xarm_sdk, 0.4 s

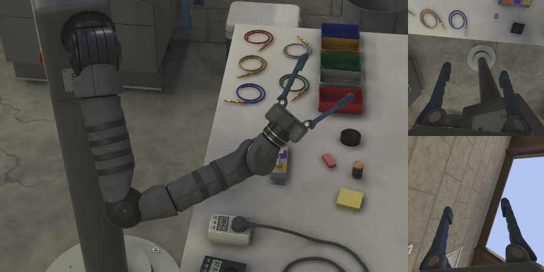R 541 -433 362, 71 11 70, -52 75 41, 124. L 340 -17 346, 0 0 -100, -51 -86 0, 124. Camera -94 -1564 1250, 22 74 -64, 95 -30 -1
right.set_servo_cartesian([541.0, -432.8, 362.2, 30.4, 35.8, 53.9])
right.set_gripper_position(850)
left.set_servo_cartesian([339.9, -17.2, 345.8, 179.9, 0.0, -30.6])
left.set_gripper_position(850)

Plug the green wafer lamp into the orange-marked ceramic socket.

right.set_servo_cartesian([583.6, -326.7, 302.8, -5.8, 73.5, 12.6])
left.set_servo_cartesian([339.9, -17.2, 345.9, 179.9, 0.0, -30.6])
